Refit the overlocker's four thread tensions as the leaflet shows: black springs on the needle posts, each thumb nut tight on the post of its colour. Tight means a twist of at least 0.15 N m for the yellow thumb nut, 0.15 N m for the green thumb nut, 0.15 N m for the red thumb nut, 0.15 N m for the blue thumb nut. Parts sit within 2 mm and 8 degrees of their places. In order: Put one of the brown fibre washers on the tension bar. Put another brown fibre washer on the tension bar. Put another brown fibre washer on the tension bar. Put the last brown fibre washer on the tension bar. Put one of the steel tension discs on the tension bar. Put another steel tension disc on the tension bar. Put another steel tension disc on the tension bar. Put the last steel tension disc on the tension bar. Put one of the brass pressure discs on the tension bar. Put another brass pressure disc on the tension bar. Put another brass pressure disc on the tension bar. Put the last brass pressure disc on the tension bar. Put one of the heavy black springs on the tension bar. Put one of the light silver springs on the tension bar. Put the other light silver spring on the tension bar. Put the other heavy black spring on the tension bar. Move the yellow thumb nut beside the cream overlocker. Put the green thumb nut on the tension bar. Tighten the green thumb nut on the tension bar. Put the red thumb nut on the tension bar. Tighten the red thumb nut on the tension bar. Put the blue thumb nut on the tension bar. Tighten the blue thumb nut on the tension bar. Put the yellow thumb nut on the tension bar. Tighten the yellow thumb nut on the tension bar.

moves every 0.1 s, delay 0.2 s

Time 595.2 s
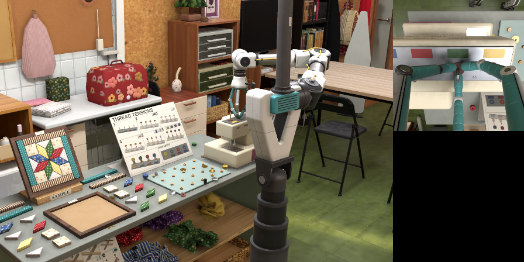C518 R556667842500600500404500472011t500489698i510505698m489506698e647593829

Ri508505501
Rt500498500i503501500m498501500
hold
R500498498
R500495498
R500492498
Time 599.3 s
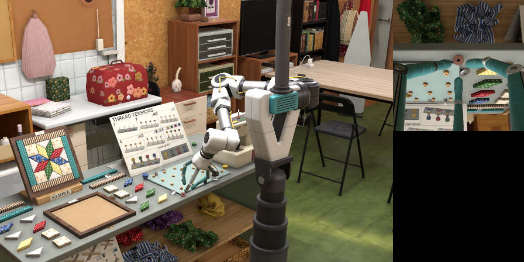C518 R496715733463586534409474467030t500479699i519510699m482511699e535619792

R500500499
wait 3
R498505501
R495510503e506515507
R493516506499500500500e510525509
R492518507e511525510
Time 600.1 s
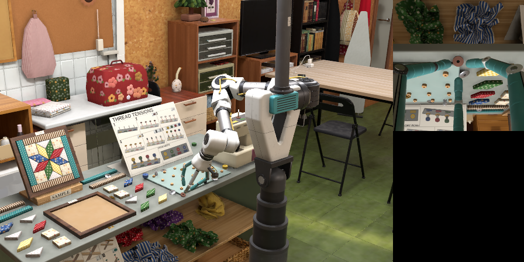C518 R495716733463586534409474467030t500479699i519510699m482511699e535620792

R493517507
R494514505
R496510503
R496507502
hold
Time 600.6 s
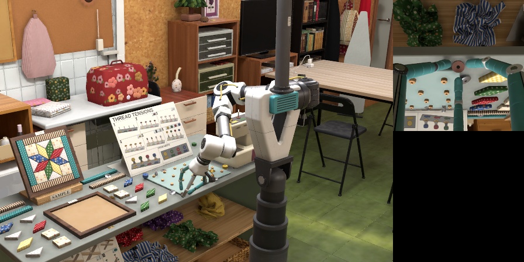C518 R492723736463587534409474467030t500479699i519510699m482511699e538628795

hold
hold
Rt500504500i496498500m503498500
R500500499
Rm503498500
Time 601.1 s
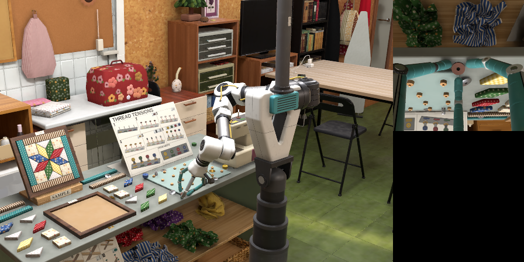C518 R492724737463587534409474467029t500480699i518510699m482511699e538629795

Rt500504500i496498500m503498500
Rm503498500
Rt500504500i496498500m503498500
Rt500500501i496498500m504498500
Rt500500501i499499500m501500500
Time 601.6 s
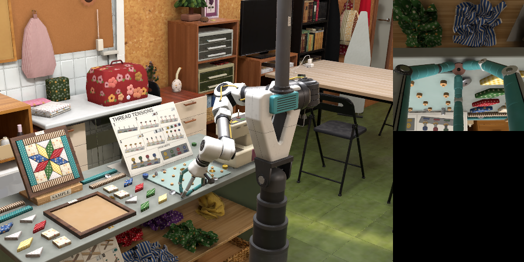C518 R492724737463586533409474467015t500486700i511507700m487507699e539629795

Rt500505499i493496498m507496498
Rt500508497i491495497m509495497
R500498499t500508497i491495497m509495497
R502495497t500507498i490494496m510495497
R505488495t500508498i488494496m511494496
R508480493t500509497i487493495m513493495
R511471500499500499500i486492494
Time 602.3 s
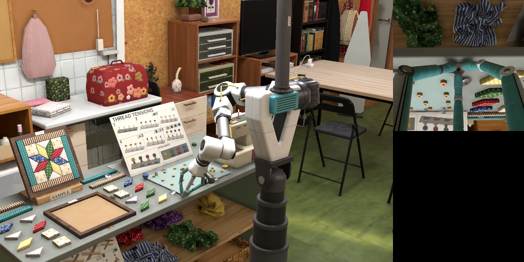C518 R492724737463586534409474467011t500490699i510506699m489506699e538628795

R515462515498500497500
R517455531497500496500e528465540
R518452544496500495500e540458548
R518451549496500495500
R518451552496500495500
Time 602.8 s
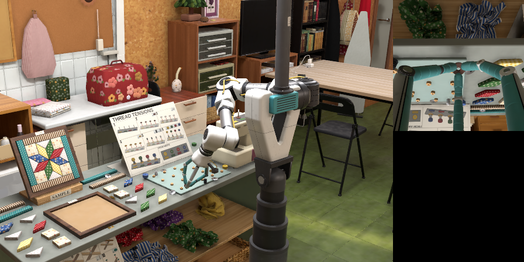C518 R497712740465588532409475467011t500490699i510506699m489506699e542622802

R519451552496500495500
R518451552496500495500
R518451552496501495500
R517451552496501494500
R518451552496500494500
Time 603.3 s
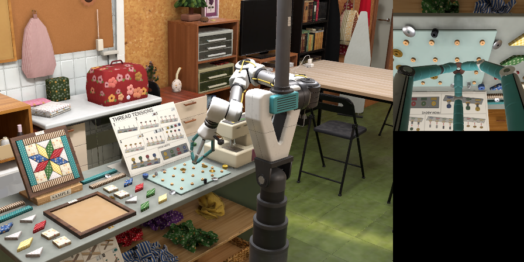C518 R505692761470592526407479468011t500490699i510506699m489506699e565604822

R518451552496500494500
R519452553496500495500e571470513
R521454553496500495500
R524457554496500495500
R527461555496500495500
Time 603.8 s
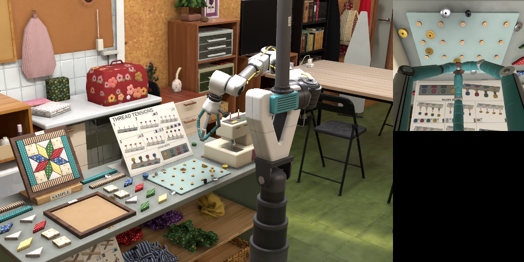C518 R514671785478596519406485470011t500490699i510506699m489506699e599588832

R530465556496500494500
R533469556496501494500
R536473556496501494500
R539477556496501495500e552504495
R543482556496500495500e550505493
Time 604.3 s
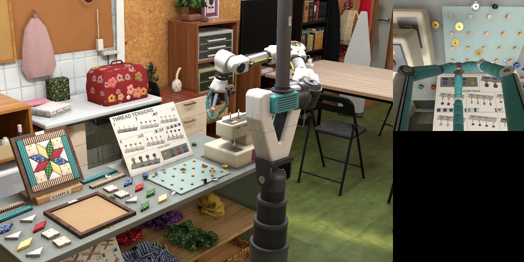C518 R525658806484598514405489470011t500490699i510506699m489506699e619586833

R545486555496500495500
R547491554496500494500
R548494553496500494500
R549497552496500494500
R549498550496500495500
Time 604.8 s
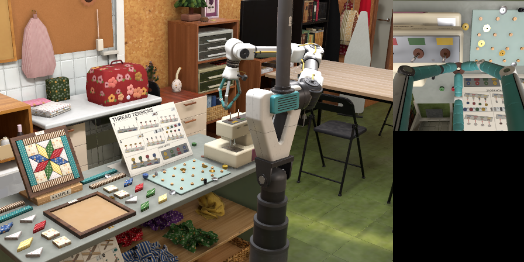C518 R544651831492599506404494471011t500490699i510506699m489506699e643590830

R545499546497500495500e524509493
R538499539498500496500e518506494
R528501529499500496500
R518504518
R510505509500500498500
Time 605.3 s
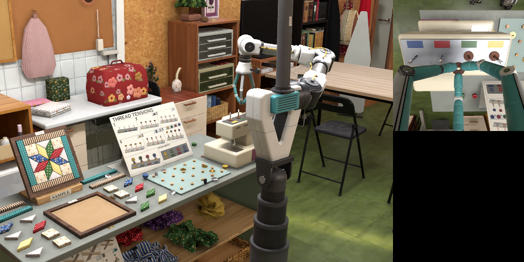C518 R563650850498600500404498471011t500490699i510506699m489506699e653594827

R504504503
hold
hold
hold
R500501497
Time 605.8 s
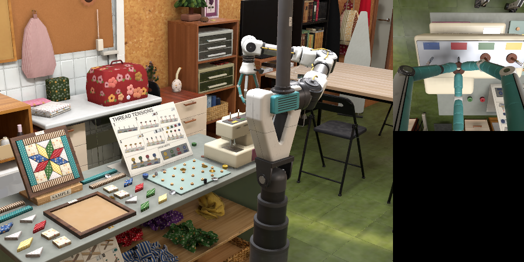C518 R567652854500600500404500471011t500490699i510506699m489506699e653595827

R500503497
R500505497
R500505497
R500505498
R500504498
R500505498
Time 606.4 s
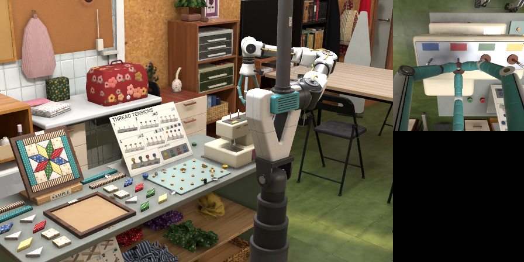C518 R567654854500600500404500471011t500490699i510506699m489506699e654595827

R500505498
R500506498
R500506499
R499506499
R499506498
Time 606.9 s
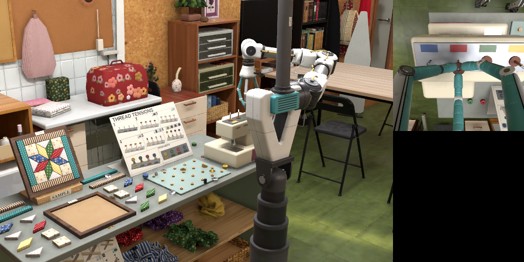C518 R567657854500600500404500471011t500490699i510506699m489506699e654596827

R500505498
R500504498
hold
hold
R500502499
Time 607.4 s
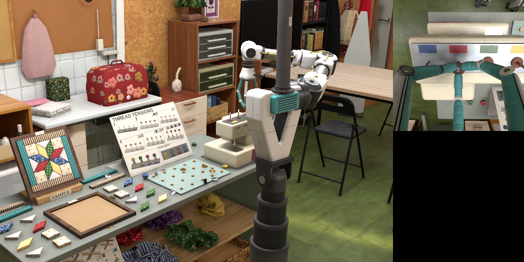C518 R567659854500600500404500471011t500490699i510506699m489506699e654597827

R500500499
hold
R499500500
R499500499
R498498498
R499498497
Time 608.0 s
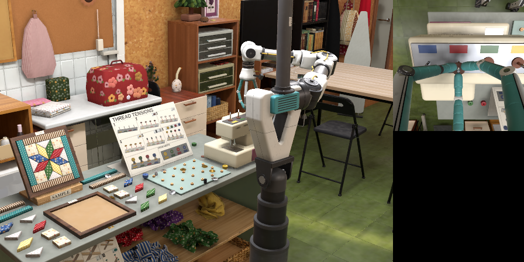C518 R567659854500600500404500471011t500490699i510506699m489506699e654597827

hold
R501498497
R501498497
R502498497
R502499499
R501499499
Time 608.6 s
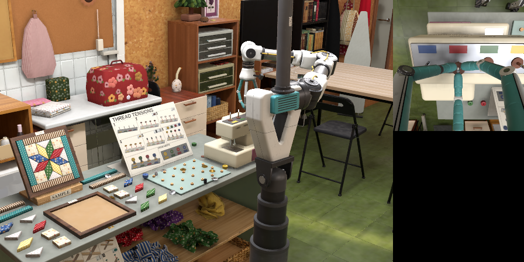C518 R567659854500600500404500471011t500490699i510506699m489506699e654597827

R500499500
hold
R499500498
hold
R499501498
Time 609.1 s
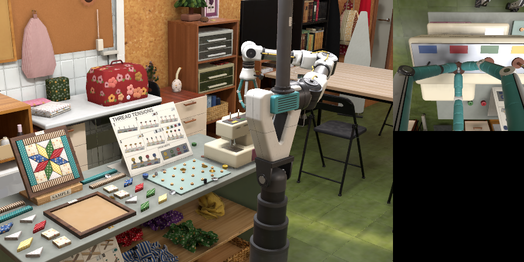C518 R567659854500600500404500471011t500490699i510506699m489506699e654597827

hold
hold
hold
R500506498
R500513498
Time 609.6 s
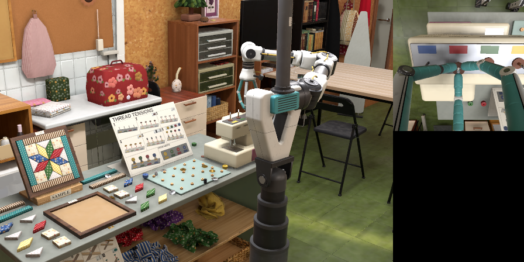C518 R567660854500600500404500471011t500490699i510506699m489506699e654598827

R500517498
R500516498
R500511498
R500508498e502500499
hold
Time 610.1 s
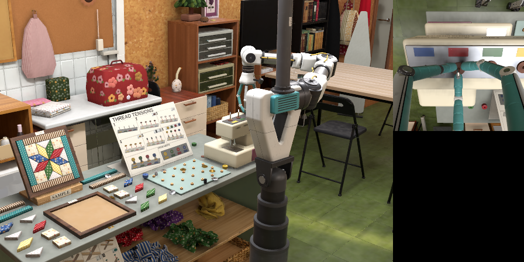C518 R567666854500600500404500471011t500490699i510506699m489506699e655600827

hold
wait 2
Ri487493495
Rt500501498i494497497m506497497
Rt500487500i509505499m492505499
Rt500477501i518511500m483510500
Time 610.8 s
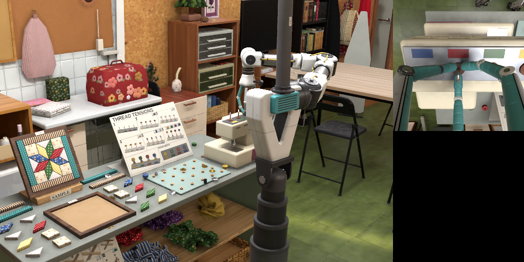C518 R567667854500600500404500471011t500490699i510506699m489506699e655599827

Rt500478502i521512502m481512502
Ri513507501m488507501
hold
hold
R500498499
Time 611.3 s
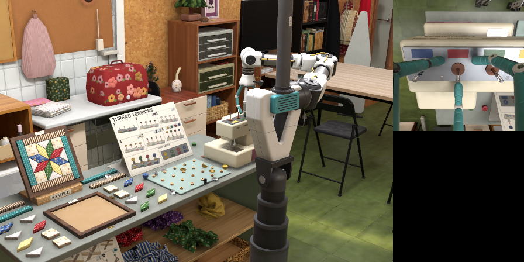C518 R567667854500600500404500471055t500466700i529517700m471517700e655599827

R500495499
R500492499
R500486499
R498480498500501500500
R493472498500504500500
R485467497500508500500
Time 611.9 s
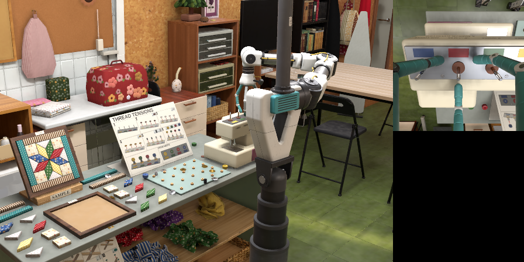C518 R567664854500600500404500472056t500466700i530517699m470517699e655598827

R471469497500514500500
R459477496500520500500
R450487495500523500500
R447493495500524500500e454485510
R446498495500524500500
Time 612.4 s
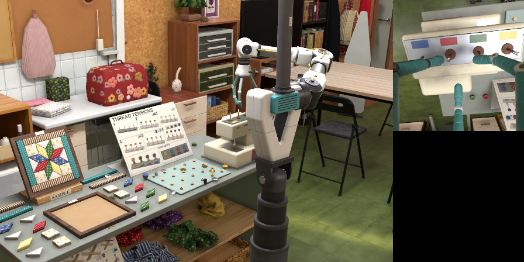C518 R560654853500600500401500485056t500466700i530517699m470517699e647594829

R447502495500525500500
R448508496500525500500
R449514496500525500500
R452520496501524501500
R455526496501524501500
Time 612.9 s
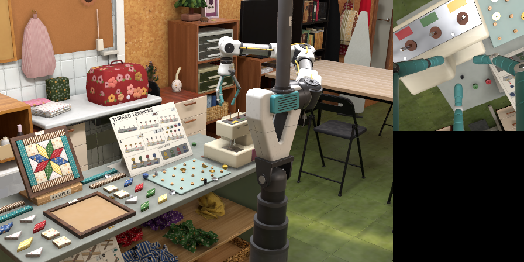C518 R536654852501600499403501523056t500466700i530517699m470517699e623589833

R461533496501524501500e465509502
R465538497501524501500
R471543497501524500500
R476546496500524501500
R482549497500524501500
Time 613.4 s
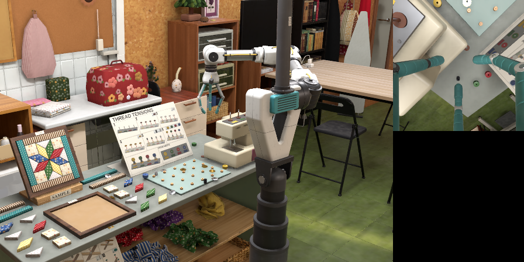C518 R520665851501600500415501552056t500466700i530517699m470517699e610591834

R486550497500524501500e484523502
R489551498501524500500e486522501
R491552498501524500500e486523501
R492552498501525500500e489524500
R493552498500524501500e488526500
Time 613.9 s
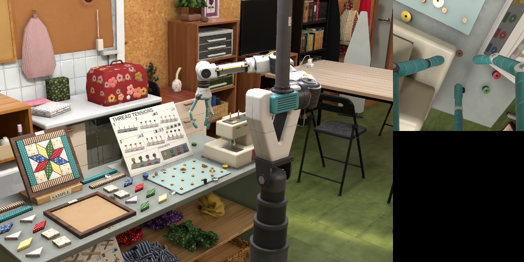C518 R512686851501600499437501578056t500466700i530517699m470517699e601599834

R494548498500522501500
R496544498501519501500
R497535498501513500500
R499526498
R500515499
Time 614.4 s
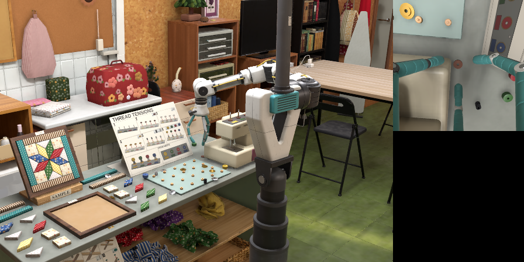C518 R509707850500600499466501594056t500466700i530517699m470517699e596609834

R500506499
hold
hold
hold
R501504499t500497500i502502500m498501500
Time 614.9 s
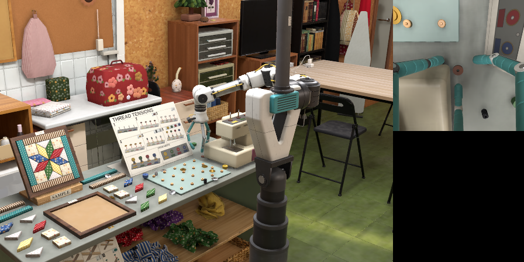C518 R509714850501600500472500596056t500466700i530517699m470517699e595613834

R502510500t500495500i504503500m496503500
R503516500
R503518501
R502517500500500501500
R502515499e499507500
R501512499
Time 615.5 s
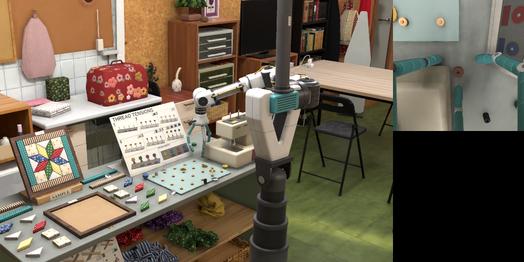C518 R510718851501600500472500596065t500461700i534520699m467520699e595615834

R500510499
R500508499
R500506499
hold
hold
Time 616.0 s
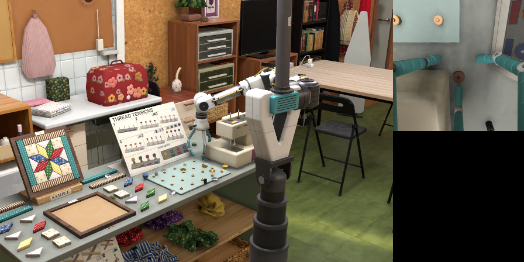C518 R510724851500600499472500596066t500461700i534520699m466520699e595618834

hold
R500499498t500503500i498499500m502498500
Rt500509500i493496500m507496500
R500500498t500512500i490494500m510494500
Rt500512500i490494500m510494500
Rt500506500i490494500m510494500
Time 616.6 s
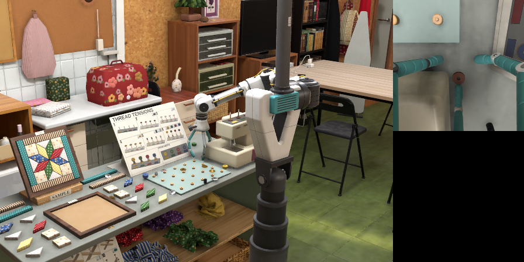C518 R510725851500600500472500596051t500469700i528516700m472517699e594618834

Rt500505500i496498500m504498500
Ri496498500m504498500
Rt500505499i496498499m504498499
Rt500509497i490494497m510494497
Rt500512497i486492496m513492496
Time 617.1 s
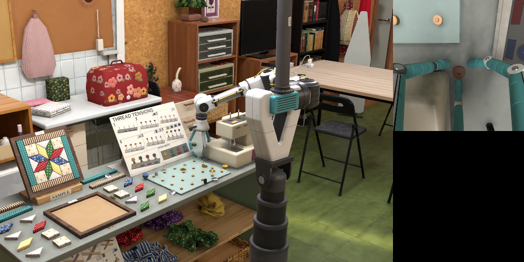C518 R510725851500600500472500596033t500477700i520512699m480512699e594618834

Rt500507498i491495497m509495497
Rt500493503i507504503m493504503
Rt500488504i511506504m491506504
Rt500487504i512507504m489507504
Rt500493501i503502500m497502500
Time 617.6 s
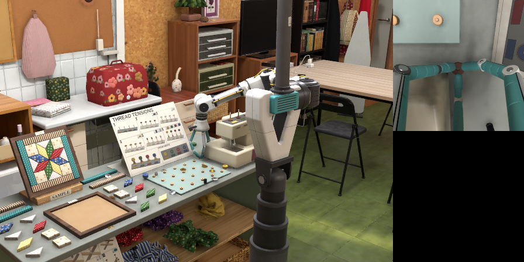C518 R510725851499600500472500596026t500481699i517509700m483510699e594618834

Rm499501500
R500499499t500498500
Rt500499500
Ri499500500
Rt500501500
Rt500502500m501499500
Rt500503500
hold
R500500499
hold
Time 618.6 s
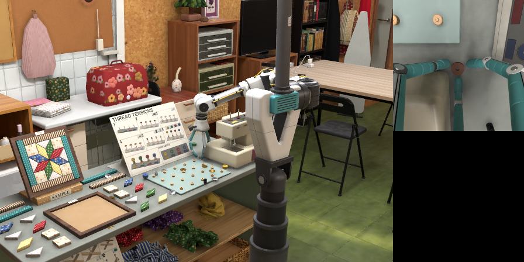C518 R510725851500600500472500596031t500478700i519511700m481510699e594618834

hold
Rt500501499
hold
hold
Rm500501500
Ri499500500
hold
Ri499499500
hold
Rm500501501
hold
hold
hold
Ri501500500
hold
hold
hold
Rm499502501
hold
Rm498502501
hold
hold
hold
hold
hold
hold
hold
hold
Rm498502500
hold
hold
Rm498502501
Ri500501500
hold
hold
Rm498501501
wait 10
Rm498500502
hold
hold
hold
R500500498
